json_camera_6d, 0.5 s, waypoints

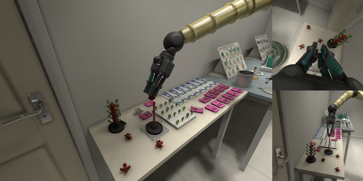R 67 2 576, -41 91 10, -58 -34 74, 14. Camera 506, -7 -89 -46
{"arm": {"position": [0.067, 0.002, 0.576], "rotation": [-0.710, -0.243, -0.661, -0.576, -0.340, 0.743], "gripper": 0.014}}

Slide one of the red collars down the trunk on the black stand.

{"arm": {"position": [0.076, 0.006, 0.578], "rotation": [-0.704, -0.249, -0.666, -0.583, -0.335, 0.741], "gripper": 0.000}}
